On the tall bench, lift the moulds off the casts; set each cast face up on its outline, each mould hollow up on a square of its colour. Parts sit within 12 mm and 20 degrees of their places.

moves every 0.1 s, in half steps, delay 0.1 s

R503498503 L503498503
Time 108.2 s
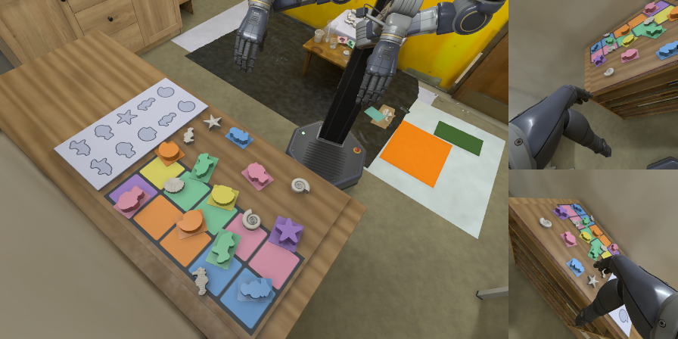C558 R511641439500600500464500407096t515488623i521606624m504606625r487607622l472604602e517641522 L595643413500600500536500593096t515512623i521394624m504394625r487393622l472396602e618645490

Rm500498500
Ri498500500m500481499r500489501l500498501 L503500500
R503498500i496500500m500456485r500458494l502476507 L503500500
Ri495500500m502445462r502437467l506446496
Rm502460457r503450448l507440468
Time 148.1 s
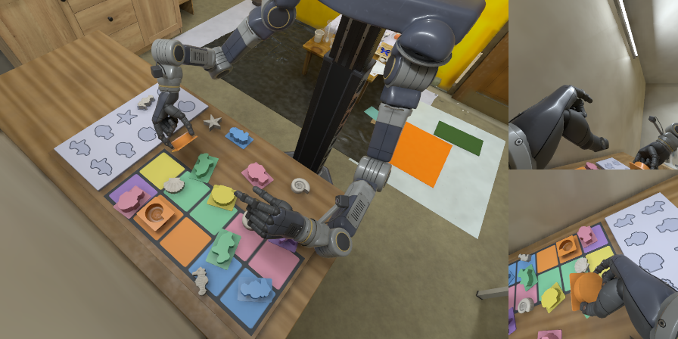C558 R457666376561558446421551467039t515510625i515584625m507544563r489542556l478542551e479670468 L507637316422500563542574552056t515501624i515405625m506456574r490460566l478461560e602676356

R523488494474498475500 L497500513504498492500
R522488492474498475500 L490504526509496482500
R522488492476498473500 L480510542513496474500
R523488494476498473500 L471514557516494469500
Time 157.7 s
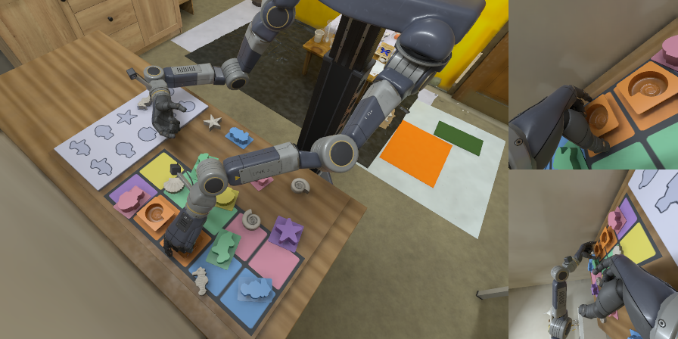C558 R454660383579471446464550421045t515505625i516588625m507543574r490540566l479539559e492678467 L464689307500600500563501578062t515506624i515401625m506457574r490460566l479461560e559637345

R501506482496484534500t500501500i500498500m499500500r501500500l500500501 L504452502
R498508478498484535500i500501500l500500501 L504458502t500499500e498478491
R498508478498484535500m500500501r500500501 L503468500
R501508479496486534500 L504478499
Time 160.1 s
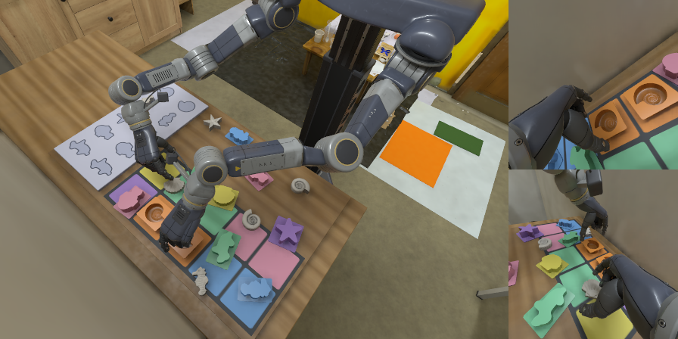C558 R451678357541591499501499400044t515506625i515587626m506543574r490540566l479539560e466654447 L464679307500600500563500578061t515504624i515401625m506457574r490460566l479461560e560633343

R505510481498484532500
R506512482498484532500e495490494
R507510484498484535500
R506508485496486534500
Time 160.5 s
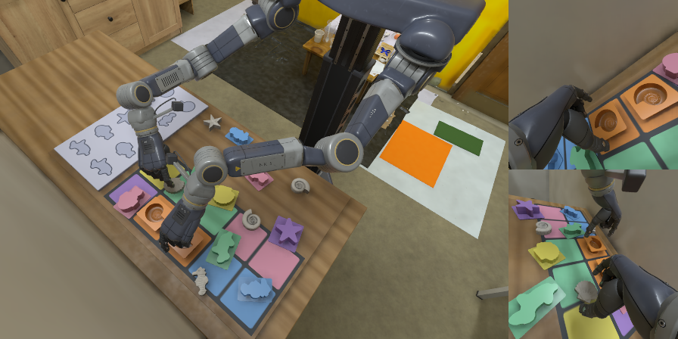C558 R451681353516599501513499401044t515506625i515587626m506543574r490540566l479539560e466652446 L464679307500600500563500578061t515504624i515401625m506457574r490460566l479461560e560633343

R506506488497488528500
R507504492498490523500
R506502498
R503500500500498503500
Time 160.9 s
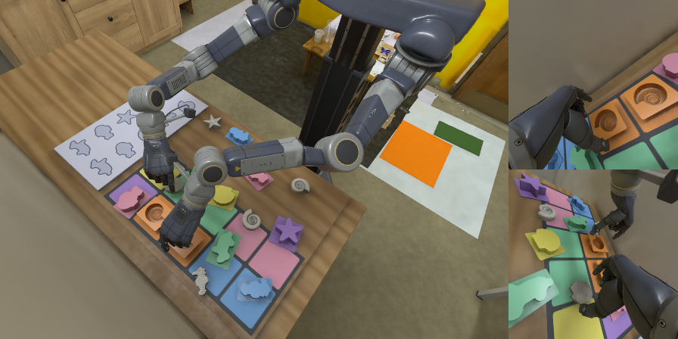C558 R451682351500600500521500402044t515506625i515587626m506543574r490540566l479539560e466653446 L464679307500600500563500578061t515504624i515401625m506457574r490460566l479461560e560633343

hold
hold
R503510500
R504522502
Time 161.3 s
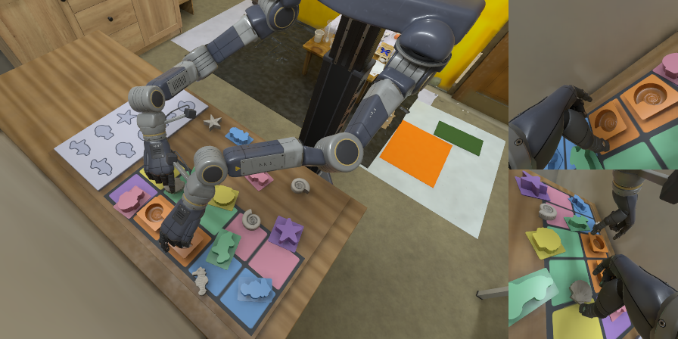C558 R451683351500600500521500402044t515506625i515587626m506543574r490540566l479539560e466653446 L464679307500600500563500578061t515504624i515401625m506457574r490460566l479461560e560633343

R504534502
R501538502
R503532500
R503522500t500503500i500496500
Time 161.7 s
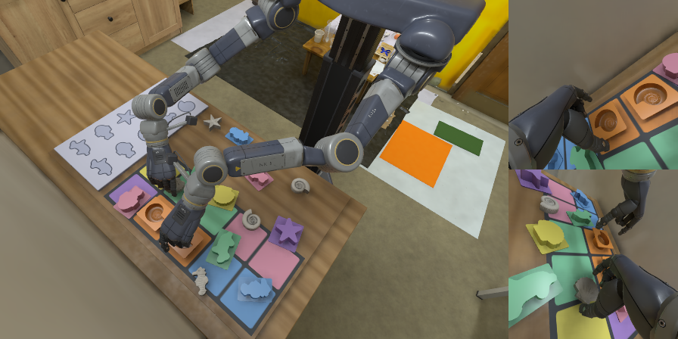C558 R451691351500600500521500402044t515506625i515587626m506543574r490540566l479539560e468656446 L464679307500600500563500578061t515504624i515401625m506457574r490460566l479461560e560633343

R503510500t500511500i500488500
R503504500
Rt500510500i500490500
Rt500499500i500498500
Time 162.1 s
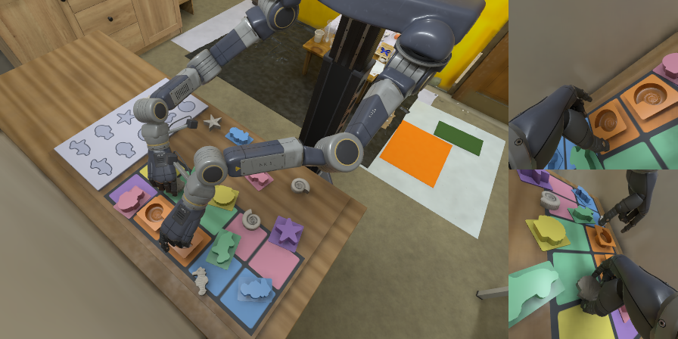C558 R451693351500600500521500402032t515513625i515577626m506543574r490540566l479539560e469657446 L465679307500600500563500578061t515504624i515401625m506457574r490460566l479461560e560633343

Rt500503499i500494499m500500499r500500498l500500498
Rt501505499i501493499m500500497r500500497l501500497
Rt501508499i501492499r500500497
Rt500509499m500500497r500500497l501500497
R504496502m500500497r500500497 L504498502500502500500t500498500i500502500
R504490502i500492499m500500497r500500497l500500498 L508498507500510500500t500493501i500507501m500500499r500500499l500500499
R503480500m500500497r500500497l500500498 L514498514500520500500t500499500i500502500m500500501r500500501l501500500
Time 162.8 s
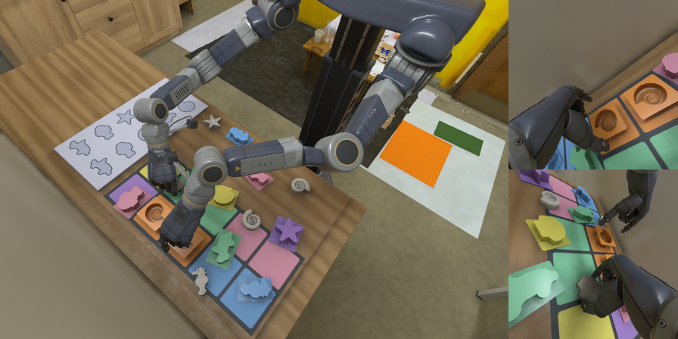C558 R451693351500600500521500402031t515514624i516576626m506544569r490540561l479539556e469657447 L465679307500600500564500577059t515503624i515403625m506457574r490460566l479461560e561634342

R503462500 L520500525500528500500l501500500
R503450503500502500500t501507500m500500497r500501498l500501498 L525500531500534500500m500500501r500500501l500500501
R493448513500510500500 L530500540501538502500t500501500
R484454528500516500500e486488521 L532502543501538502500
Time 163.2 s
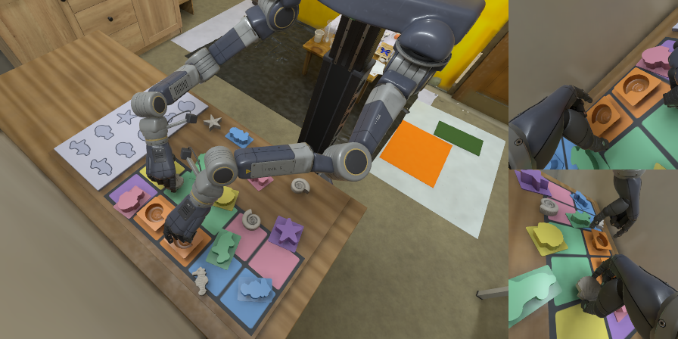C558 R451685351500600500519500402031t515513624i515576625m506544566r490540559l479540553e467654447 L469680313500600499580501561057t515503624i515404625m506457575r490460566l479461560e569640338

R474464547500524500500t500508499m500501499r499501499l500501499e490498539 L534502545500538500500
R465472562500530500500e498508548 L533502548502538499500
R455482575500534500500e504514553 L533502548502538499500
R451490583500534500500e508516558 L532502546502538499500
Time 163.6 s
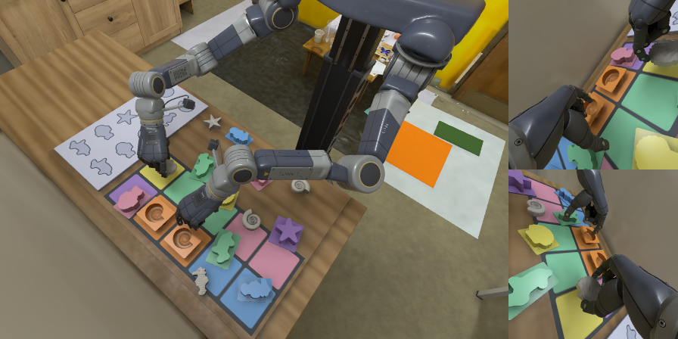C558 R444678362500600500500500400032t515513624i515576625m506544564r490541557l478541552e466656457 L475680323500600500594500535058t515503624i515404625m506457575r490460566l479461560e578646336

R450494587500534500500e513516557 L534502545500538500500
R450494587500532500500e513514551 L534502545500538500500
R448492586501532502500e512510547 L534502545502536499500
R448494586503534500500e512510544 L534502545502536499500
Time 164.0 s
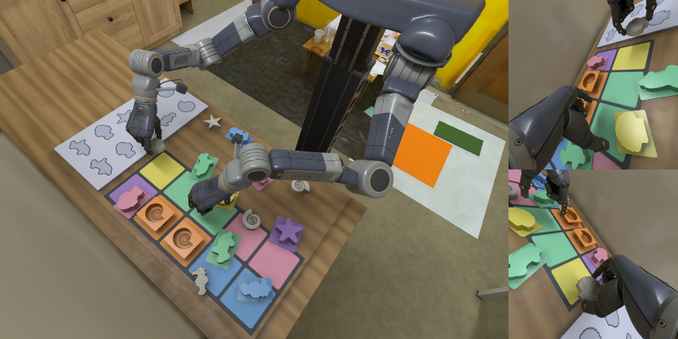C558 R432676381500600499475499403032t515513624i515576625m506545564r490541557l478541552e469659470 L482681333500600500600500507058t515503624i515404625m506457575r490460566l479461560e584650335

R453502579502534499500e516510536 L530502540500538500500e517504496
R462510567500532500500e520514530 L525502534500538500500
R471522550501526502500 L520500525502532499500
R481530534501520502500 L517500517502524499500
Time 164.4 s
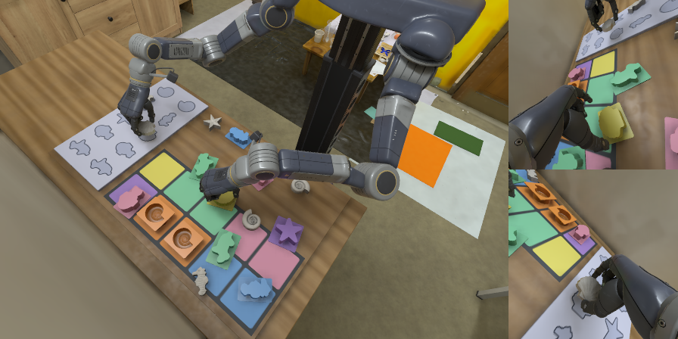C558 R422678397500600499451500413032t515513624i515576625m506545564r490541557l478541552e474663477 L488682341500600500598500479058t515503624i515404625m506457575r490460566l479461560e588651334

R493536516500512500500 L509500508
R501538504 L505500503500504500500
R503534500 L503498500
R503526500
